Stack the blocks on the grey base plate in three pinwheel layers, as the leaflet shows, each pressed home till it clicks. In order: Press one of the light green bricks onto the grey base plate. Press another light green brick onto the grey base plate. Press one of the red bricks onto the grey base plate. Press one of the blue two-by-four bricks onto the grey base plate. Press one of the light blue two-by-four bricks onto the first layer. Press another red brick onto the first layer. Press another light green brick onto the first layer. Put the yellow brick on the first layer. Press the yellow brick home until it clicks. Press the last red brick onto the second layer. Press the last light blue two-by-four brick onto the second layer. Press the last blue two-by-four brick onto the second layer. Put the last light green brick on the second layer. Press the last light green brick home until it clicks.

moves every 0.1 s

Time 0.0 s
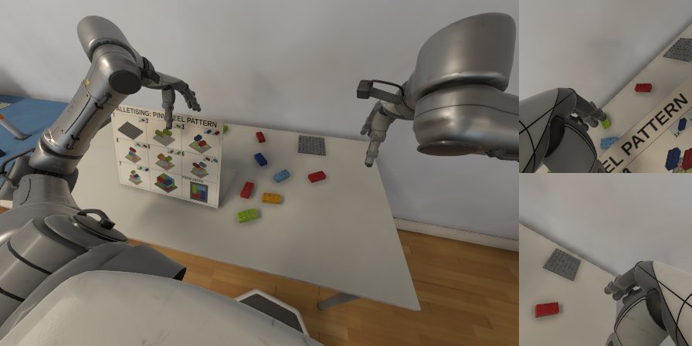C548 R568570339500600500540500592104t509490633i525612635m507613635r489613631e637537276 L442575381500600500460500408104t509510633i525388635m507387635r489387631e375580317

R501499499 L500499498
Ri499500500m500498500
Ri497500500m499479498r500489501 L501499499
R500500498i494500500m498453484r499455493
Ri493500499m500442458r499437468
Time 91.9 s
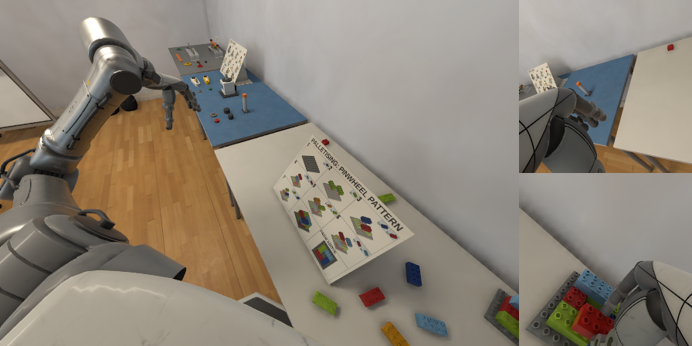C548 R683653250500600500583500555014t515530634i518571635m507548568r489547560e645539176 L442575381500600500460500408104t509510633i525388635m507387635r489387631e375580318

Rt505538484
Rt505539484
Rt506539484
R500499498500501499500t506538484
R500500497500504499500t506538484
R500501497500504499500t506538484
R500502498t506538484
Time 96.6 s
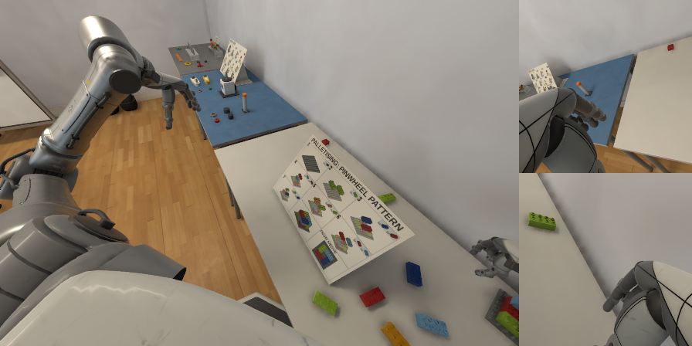C548 R666645296501600499548500588031t513518634i516583635m507547580r489544571e652557190 L442575381500600500460500408104t509510633i525388635m507387635r489387631e375580317

R481499551500484500500
R482499551500484500500
R482498552501484500500
R482498551501484500500
R482498552501484500500
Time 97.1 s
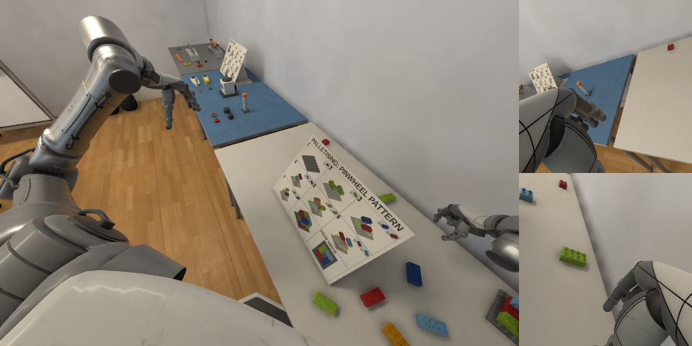C548 R657645322500600499521501598031t513518634i516583635m507547580r489544571e654567211 L441575381500600500460500408104t509510633i525388635m507387635r489387631e375580317

R483498552501484500500
R483499552500484500500e497503554
R483499551500484500500e494502554
R483498551501484500500
R483502549501484500500
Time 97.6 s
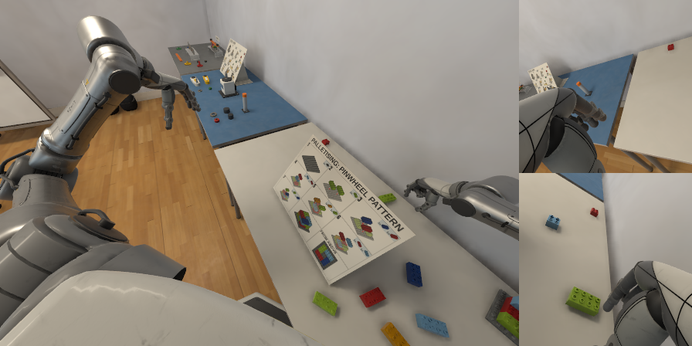C548 R648646349500600500492500600031t513518634i516583635m507547580r489544571e652570237 L441575381500600500460500408104t509510633i525388635m507387635r489387631e375580317

R484509546501484499500
R487515537501487499500
R491518523500491500500
R496513510500495500500
R499506502
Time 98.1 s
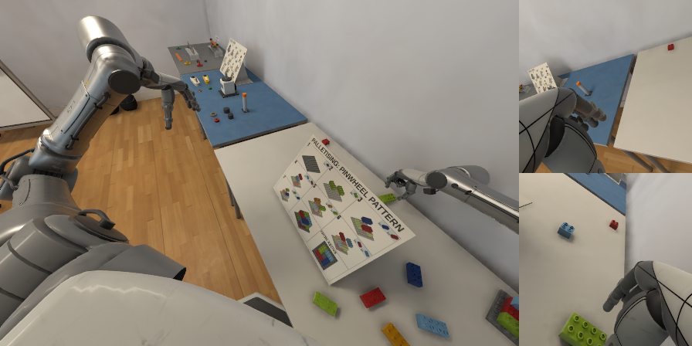C548 R643653363500600499474501597031t513518634i516583635m507547580r489544571e644575256 L441575381500600500460500408104t509510633i525388635m507387635r489387631e375580316

hold
hold
hold
hold
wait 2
R501499498
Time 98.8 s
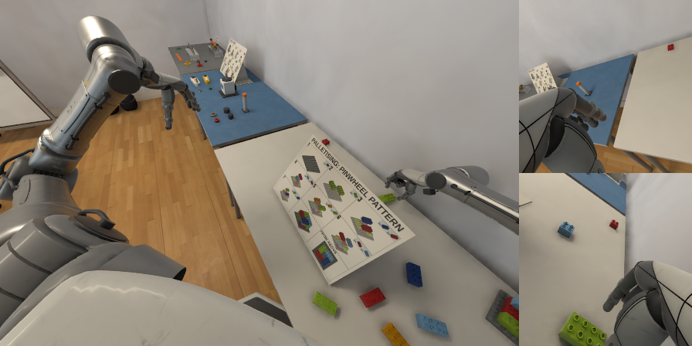C548 R643653363500600500474500597031t513518634i516583635m507547580r489544571e644576256 L441575381500600500460500408104t509510633i525388635m507387635r489387631e375580317

hold
hold
hold
R501504498501501500500t501503500i500497500
R501509498t500504500i500495500
R501515497500502500500t501516498i502483497m500500497r500500498
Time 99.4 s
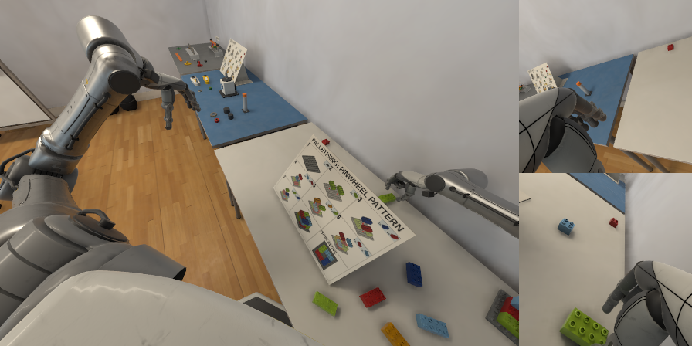C548 R644655363500600500475500597026t514521634i516579635m507547580r489544571e644577255 L441575381500600500460500408104t509510633i525388635m507387635r489387631e375580317

R501516498t500501500i500499500m499500500r500499500
R501514498m500500501r500500501
R500509499
R500504499
hold
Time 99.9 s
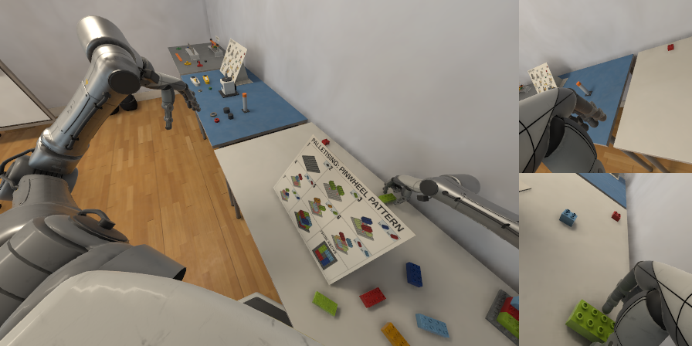C548 R644661363500600500477500597025t514522634i516579635m507547580r489544572e642580256 L441575381500600500460500408104t509510633i525388635m507387635r489387631e375580317

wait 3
Rt500502500i499498500
Rt501505500i500495500
Rt501508501i500491500
Rt502510501i501489500
Rt502510500i501489500
Rt501506498i501493498r500500499
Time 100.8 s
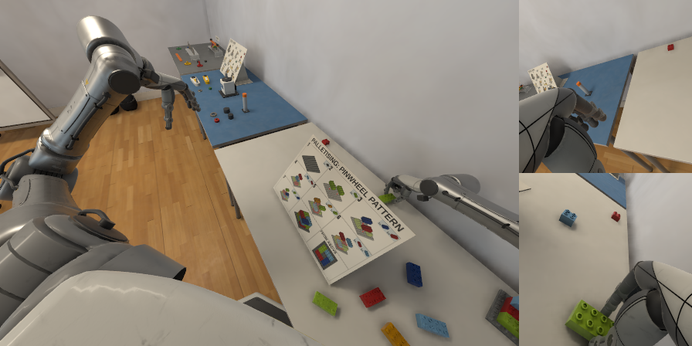C548 R644661363500600500477500597015t515528635i516572637m507547580r489544572e643580256 L441575381500600500460500408104t509510633i525388635m507387635r489387631e375580317

Rt502521493i503479492m500500497r500500497
Rt504534486i506466484
Rt504539484i506464483m500500496r500500497
R500492497t505540483i507463482m500500497r500500497
R501485494t504539483m500500497r500500497
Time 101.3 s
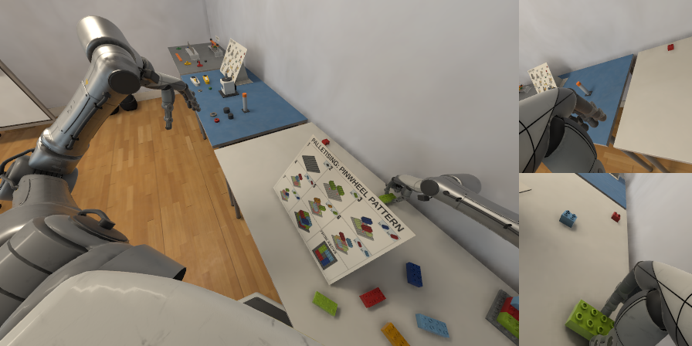C548 R644659362500600500477500597013t515530634i517570635m507547576r489544567e643580256 L441575381500600500460500408104t509510633i525388635m507387635r489387631e375580317

R504477483t504539483m500500497r500500497e512483485
R507475470500499500500t504538483m500500497r500500497
R509474460500498500500t504538483m500500497r500501497
R510475455t504538483m500500497r500501497
R511475454500498501500t504538484m500500497r500501497
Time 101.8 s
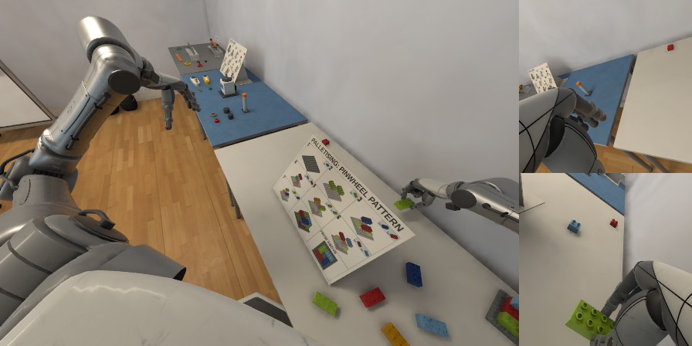C548 R648647346501600501475500597013t515530634i517570635m507548571r489545562e651570240 L441575381500600500460500408104t509510633i525388635m507387635r489387631e375580317

R511475454t504538484m500500497r500501498
R511476454499498501500t504538484m500501497
R512478454t504539483r499502499
R516484454t505539483
R519490455500499501500t505538484
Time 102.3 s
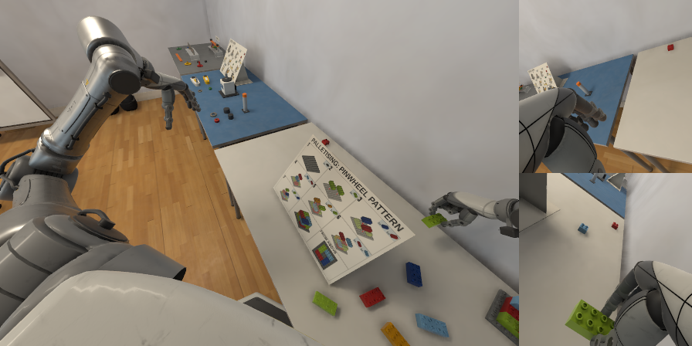C548 R655637323501600500473500596014t515530634i517570635m507548568r488547560e655557219 L441575381500600500460500408104t509510633i525388635m507387635r489387631e375580317

R517495462t504538484
R513498472t504538484
R508499485499499500500t504539483
R503499494t504539483
Rt504538483
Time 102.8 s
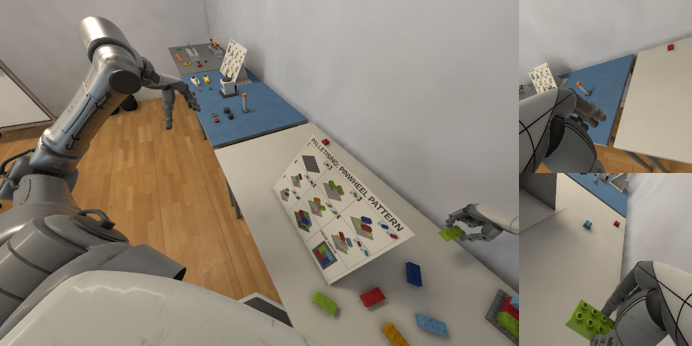C548 R660637313500600500471500596014t515530634i517570635m507548568r488547560e655552210 L441575381500600500460500408104t509510633i525388635m507387635r489387631e375580317

Rt504538484
Rt504538484
Rt504538484
Rt504538483 B497499501
Rt504538483 B489497506
Rt504538484 B478494512
Rt504538484 B466490518
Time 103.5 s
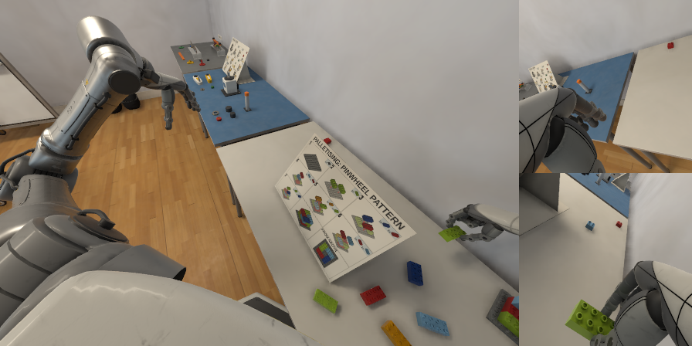C548 R660637312500600500471501596014t515530634i517570635m507548568r488547560e655552208 L441576380500600499460499408104t509510633i525388635m507387635r489387631e374580315

Rt504538484 B456486523
Rt504538484 B447483528
R500500499t504538484 B440481532
Rt504538484 B436480534
Rt504538484 B435480535
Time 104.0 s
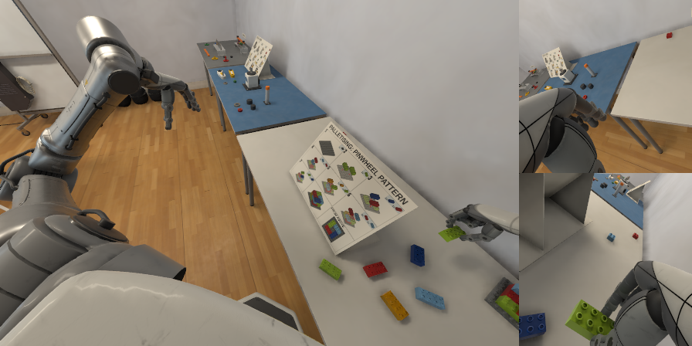C548 R660637313500600500471500596014t515530634i517570635m507548568r488547560e655552210 L441575381500600500460500408104t509510633i525388635m507387635r489387631e375580317

Rt504538484 B435480535
Rt504538484 B438481533
Rt504538484 B442482530
Rt504538484 B450484526
Rt504538484 B459487522
